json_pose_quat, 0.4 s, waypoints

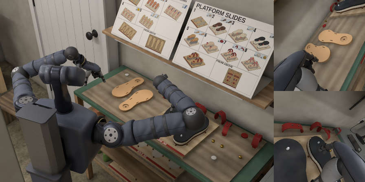R 433 -408 893, -4 -3 -100, 31 -95 2, 94, tips 15 -8 124, 24 101 125, 7 101 126, -10 40 64, -22 39 59. L 492 111 921, 0 0 -100, -64 77 0, 63, tips 15 6 124, 15 -100 125, 6 -43 74, -10 -41 66, -22 -39 60. Base. Camera -837 -717 1991, 74 32 -59, 39 -92 -1
{"right": {"position": [0.433, -0.408, 0.893], "rotation": [0.013, 0.987, 0.158, -0.023], "gripper": 0.094, "thumb": [0.015, -0.008, 0.124], "index": [0.024, 0.101, 0.125], "middle": [0.007, 0.101, 0.126], "ring": [-0.010, 0.040, 0.064], "little": [-0.022, 0.039, 0.059]}, "left": {"position": [0.492, 0.111, 0.921], "rotation": [0.000, 0.341, -0.940, 0.000], "gripper": 0.063, "thumb": [0.015, 0.006, 0.124], "index": [0.015, -0.100, 0.125], "middle": [0.006, -0.043, 0.074], "ring": [-0.010, -0.041, 0.066], "little": [-0.022, -0.039, 0.060]}, "base": [0.000, 0.000, 0.000]}

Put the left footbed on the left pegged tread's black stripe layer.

{"right": {"position": [0.461, -0.343, 0.892], "rotation": [0.022, 0.916, 0.400, -0.029], "middle": [0.006, 0.102, 0.126], "ring": [-0.010, 0.040, 0.066], "little": [-0.021, 0.039, 0.060]}, "left": {"thumb": [0.015, 0.007, 0.124], "index": [0.015, -0.100, 0.126], "middle": [0.006, -0.044, 0.074], "little": [-0.021, -0.039, 0.060]}}
